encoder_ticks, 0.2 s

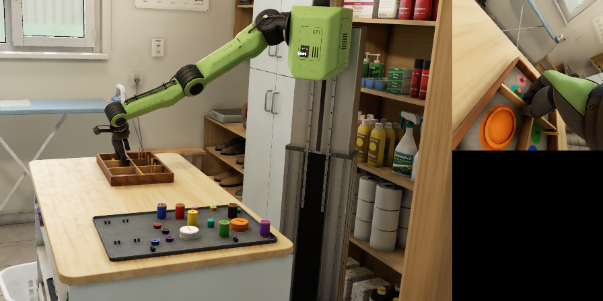R joints 34 41 25 -90 95, 330 -615 34, -20 20 -96, -69 -72 -1, 2, tips 15 37 124, 24 53 126, 7 54 125, -11 44 55. Torso joints 867. Base. Camera 1916 623 574, -86 -44 -24, -47 88 5
2436,2512,2332,1024,3133,2,15,37,124,24,53,126,7,54,125,-11,44,55,867,0,0,2048

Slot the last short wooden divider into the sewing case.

2440,2513,2327,1024,3136,2,15,35,124,24,55,126,7,56,125,-11,44,55,867,0,0,2048
